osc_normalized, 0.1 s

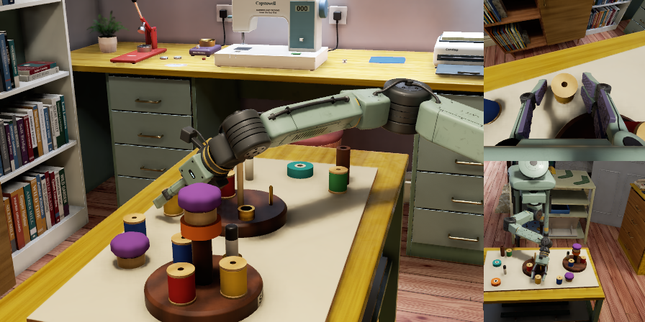R 946 -74 51, 69 -34 -65, -44 -90 0, 61. Base. Camera 562 1062 537, 20 -92 -33, -98 -20 -2

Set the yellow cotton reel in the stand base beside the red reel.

[0.000, 0.000, 0.000, -0.003, -0.012, 0.000, 0.42, 0.000, 0.000, 0.000]
